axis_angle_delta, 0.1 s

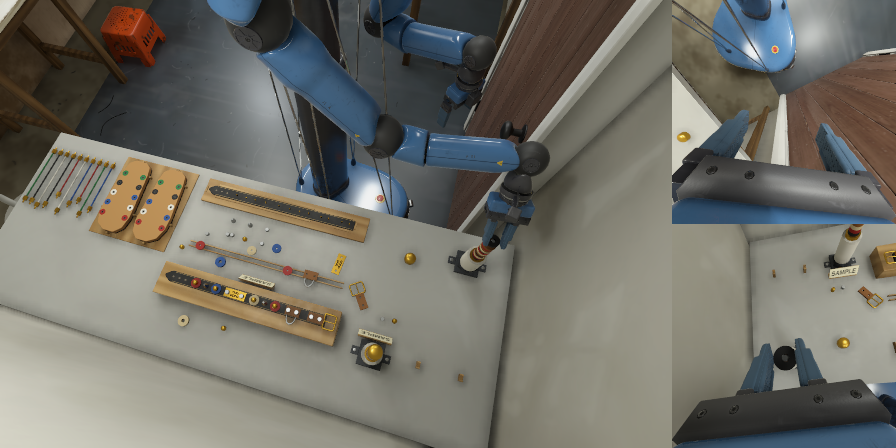R 587 37 1049, 37 -43 -82, -76 -65 0, 32. L 237 238 1025, 0 0 -100, 0 100 0, 94. Base. Camera 607 -420 1953, -30 18 -94, 59 80 -4

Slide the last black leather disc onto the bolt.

right position: 0.0 0.0 -1.0; rotation: 0.15 -0.54 0.83 0.1; gripper: 2.3
left position: 0.0 0.0 0.0
base: 0.0 0.0 0.0
